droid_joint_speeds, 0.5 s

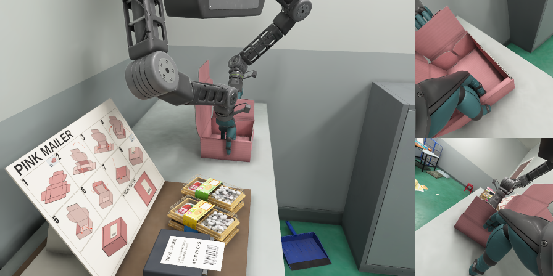R joints -33 68 -29 110 -79 57 58, 86 -273 897, -12 21 -97, -50 83 25, 88, tips 15 -5 124, 21 97 125, 4 97 126, -12 100 121. L joints -30 23 -75 103 -30 -58 22, -74 -14 834, -17 30 -94, -44 83 34, 5, tips 18 -36 123, 23 -55 123, 5 -56 122, -12 -56 119. Torso joints 577. Base. Camera -717 851 1358, 60 -69 -40, -75 -66 1

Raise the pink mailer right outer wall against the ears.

[0.04, -0.14, -0.05, -0.07, 0.18, 0.19, -0.14, 0.22, 0.000, 0.008, -0.001, 0.000, -0.012, 0.000, 0.000, -0.014, -0.001, 0.000, -0.010, 0.000, 0.00, 0.00, 0.00, 0.00, 0.00, 0.00, 0.00, 1.00, 0.000, 0.000, 0.000, 0.000, 0.000, 0.000, 0.000, 0.000, 0.000, 0.000, 0.000, 0.000, 0.000, 0.000, 0.000, 0.000]
